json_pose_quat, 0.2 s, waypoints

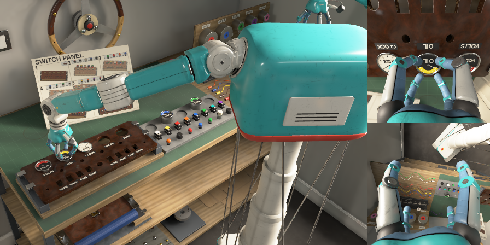R 387 -160 474, 0 0 -100, 0 100 0, 126, tips 0 -73 123, 72 0 123, 0 72 123, -72 0 123. L 118 792 96, 0 -1 -100, -98 18 0, 38, tips 0 26 122, 26 0 122, 0 -25 122, -26 0 122. Base. Camera -996 509 1111, 78 -11 -62, -9 -99 6
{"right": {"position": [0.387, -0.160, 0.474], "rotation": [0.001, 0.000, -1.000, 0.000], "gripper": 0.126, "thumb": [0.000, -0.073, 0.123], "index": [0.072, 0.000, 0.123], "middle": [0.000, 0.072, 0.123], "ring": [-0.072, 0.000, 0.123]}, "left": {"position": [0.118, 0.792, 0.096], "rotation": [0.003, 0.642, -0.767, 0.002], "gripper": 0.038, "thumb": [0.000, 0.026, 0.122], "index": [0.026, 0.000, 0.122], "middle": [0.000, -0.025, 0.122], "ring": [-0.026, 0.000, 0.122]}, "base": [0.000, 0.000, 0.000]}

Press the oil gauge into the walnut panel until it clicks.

{"left": {"position": [0.117, 0.792, 0.095], "gripper": 0.019, "thumb": [0.000, 0.015, 0.119], "index": [0.011, 0.000, 0.117], "middle": [0.000, -0.011, 0.117], "ring": [-0.012, 0.000, 0.117]}, "base": [0.000, 0.000, 0.001]}
